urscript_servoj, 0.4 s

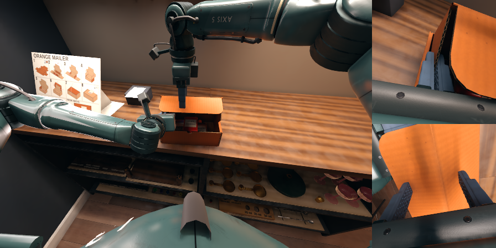R joints 119 0 -110 64 -56 87 -32, 500 33 1101, 1 0 -100, 100 -1 1, 74. L joints 94 37 -108 130 -163 89 108, 499 111 1022, 92 2 -40, 4 -100 6, 3. Torso joints 393. Base. Head 3 42. Camera 113 4 1328, 74 4 -67, 5 -100 0
servoj([2.0740, 0.0035, -1.9114, 1.1155, -0.9813, 1.5212, -0.5522]) # right
rq_move(85) # right
servoj([1.6448, 0.6399, -1.8873, 2.2766, -2.8527, 1.5529, 1.8928]) # left
rq_move(248) # left
set_torso([0.393])
set_base([0.000, 0.000, 0.0000])
set_head([0.0508, 0.7327])

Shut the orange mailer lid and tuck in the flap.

servoj([2.0721, 0.0041, -1.9140, 1.1207, -0.9853, 1.5150, -0.5510]) # right
rq_move(84) # right
servoj([1.6859, 0.6707, -1.9173, 2.3019, -2.8342, 1.5018, 1.8662]) # left
rq_move(205) # left
set_base([0.000, 0.000, -0.0001])
set_head([0.0512, 0.7304])
